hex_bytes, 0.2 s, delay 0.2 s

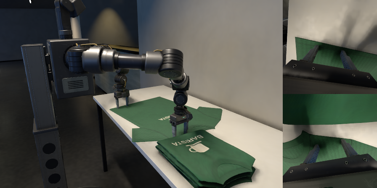R 189 541 1061, 0 100 0, -82 0 -57, 72. L -166 541 1571, 0 100 0, 82 0 57, 72. Base. Camera 555, -1 28 96, 100 4 0

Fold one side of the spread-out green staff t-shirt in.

8008008008008008005F78008008008008008005D0800800800
